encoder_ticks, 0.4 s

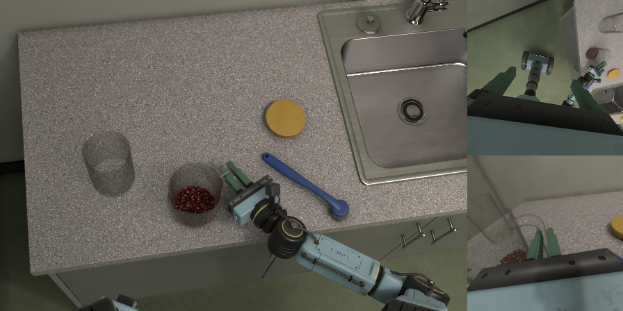R joints -23 23 15 111 -39 -31 -111, 401 -521 999, 83 -53 -18, -54 -84 -1, 10. L joints 145 -11 -127 46 -22 103 -135, 420 -41 1467, 0 0 -100, 0 -100 0, 110. Torso joints 436. Camera 318 -11 2311, 6 -38 -92, -93 -35 9
1789,2310,2216,3306,1601,1701,783,10,3700,1921,600,2567,1802,3221,517,110,436

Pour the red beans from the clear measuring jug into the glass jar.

1784,2423,2216,3351,1720,1635,751,0,3700,1922,600,2567,1802,3221,517,110,436
